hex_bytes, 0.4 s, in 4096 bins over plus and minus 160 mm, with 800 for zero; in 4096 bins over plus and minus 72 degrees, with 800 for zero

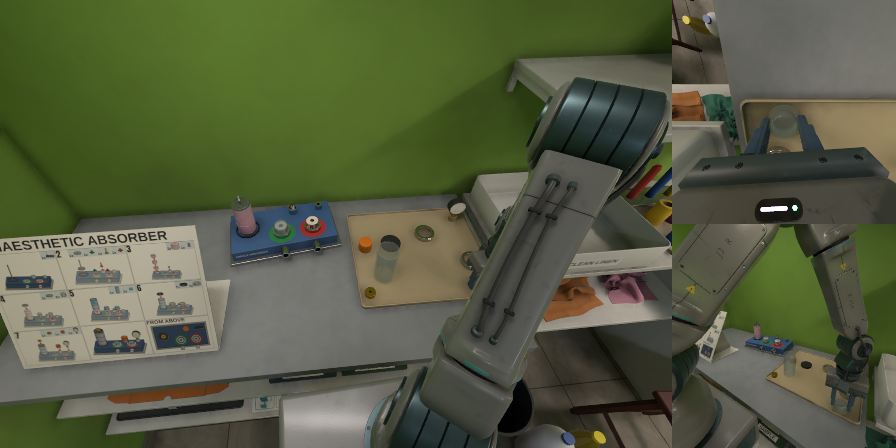R 378 697 438, 0 100 1, -98 0 -19, 39. Base. Camera 723, 0 73 68, 100 0 0

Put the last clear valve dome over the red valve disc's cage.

7E3827752800800800FFE800800800
